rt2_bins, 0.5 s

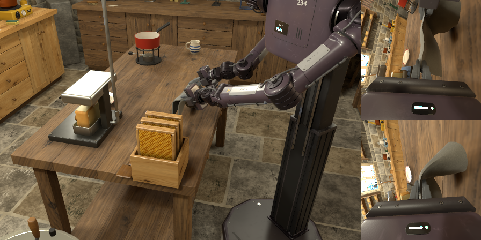R 208 -480 977, 43 -74 -52, -38 38 -85, 7. L 316 -374 977, 7 -90 -44, -38 38 -84, 5. Camera 1003 752 1681, -43 -73 -53, -86 51 0

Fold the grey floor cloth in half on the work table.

0 128 128 128 128 128 128 236 127 128 129 126 128 128 249
